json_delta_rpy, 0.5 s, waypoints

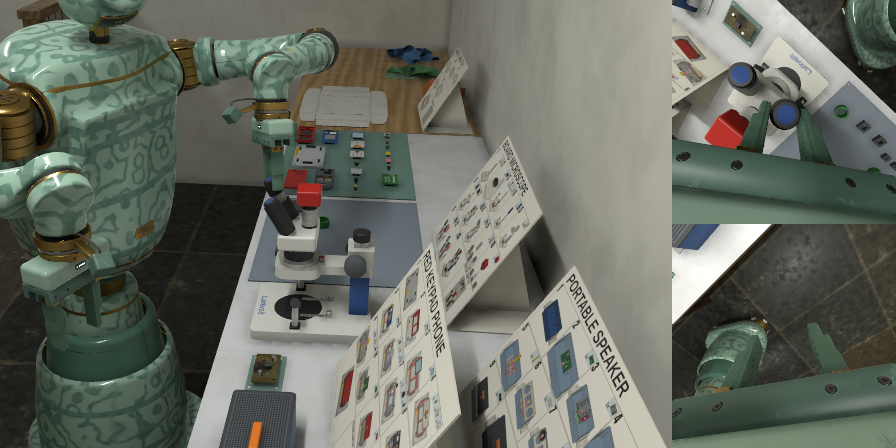R 436 -464 238, 0 0 -100, 0 -100 0, 53. L 447 40 271, 15 -19 -97, -75 62 -24, 31. Base. Camera 1117 -1066 826, -39 81 -44, 89 45 3

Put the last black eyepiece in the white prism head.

{"right": {"position": {"x": 0.0, "y": 0.0, "z": 0.1}, "grip": 0.49}, "left": {"position": {"x": 3.4, "y": 2.0, "z": -6.2}, "grip": 0.00}}
